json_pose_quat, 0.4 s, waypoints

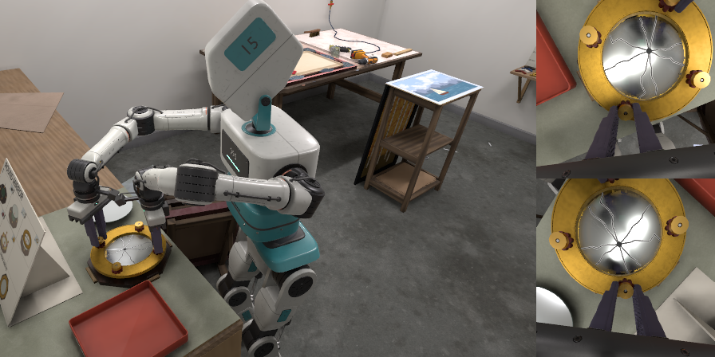R 555 -113 83, 0 0 -100, 73 69 0, 25. L 394 -16 83, 0 0 -100, -3 -100 0, 26. Base. Camera 533 902 969, -41 -72 -56, -89 45 7
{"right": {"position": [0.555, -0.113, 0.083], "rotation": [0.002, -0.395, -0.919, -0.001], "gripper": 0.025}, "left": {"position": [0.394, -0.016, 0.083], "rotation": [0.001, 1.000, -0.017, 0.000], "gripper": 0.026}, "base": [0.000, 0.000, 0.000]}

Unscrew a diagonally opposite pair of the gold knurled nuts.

{"right": {"rotation": [0.002, 0.061, -0.998, -0.004], "gripper": 0.000}, "left": {"position": [0.393, -0.015, 0.083], "rotation": [0.001, 0.900, 0.435, 0.001], "gripper": 0.000}}
